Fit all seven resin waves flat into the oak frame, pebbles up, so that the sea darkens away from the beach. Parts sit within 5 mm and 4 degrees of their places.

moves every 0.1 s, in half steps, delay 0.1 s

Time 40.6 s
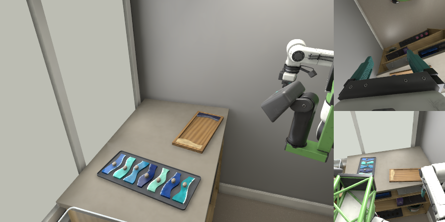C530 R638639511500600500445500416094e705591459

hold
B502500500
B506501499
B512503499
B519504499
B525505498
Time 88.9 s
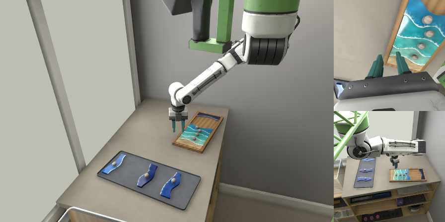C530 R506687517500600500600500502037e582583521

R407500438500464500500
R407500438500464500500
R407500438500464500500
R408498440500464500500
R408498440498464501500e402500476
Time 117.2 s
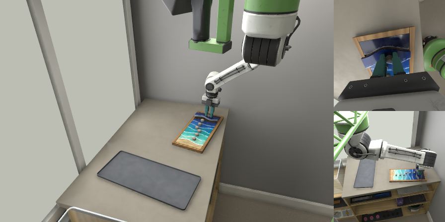C530 R556692561494600502588506453021e611581513

R498512497
R502510499
hold
R503504498
R503506498499500498500
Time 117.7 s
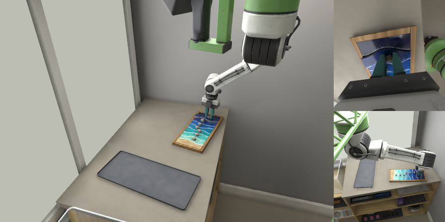C530 R556694560494600502588506453021e610583513

R502508499497500495500
R500508500495500493500
R500508500498500494516
R500506500499500496500
hold
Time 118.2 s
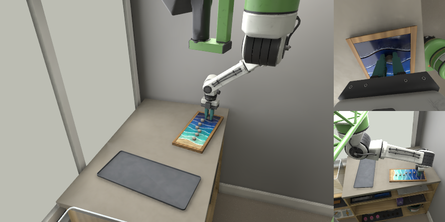C530 R556696560499600500588501453022e606584514

hold
hold
hold
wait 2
R500484500
R500466500
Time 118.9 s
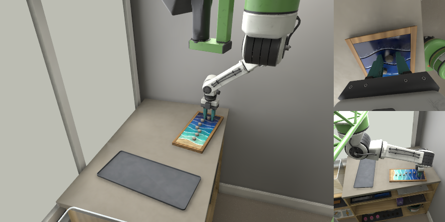C530 R556696560499600500588501453037e606585514

R500440500e519452509
R500422500
R500410500
R500410500
R500426500
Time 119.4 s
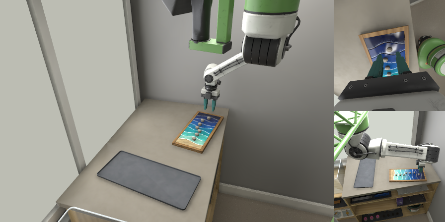C530 R556676560499600500588501453037e613570515

R500450500
R500476500
R500492500
R500498500
hold
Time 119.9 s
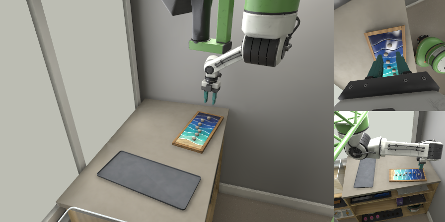C530 R556669560499600500588501453037e615565515

hold
hold
hold
hold
hold
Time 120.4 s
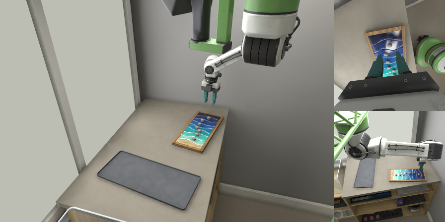C530 R556669560499600500588501453037e615565515

hold
hold
hold
hold
hold
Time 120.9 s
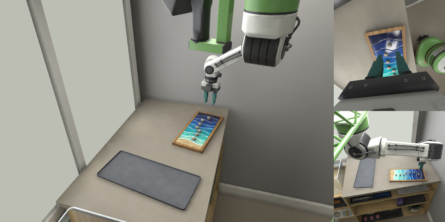C530 R556669560499600500588501453037e615565515

done
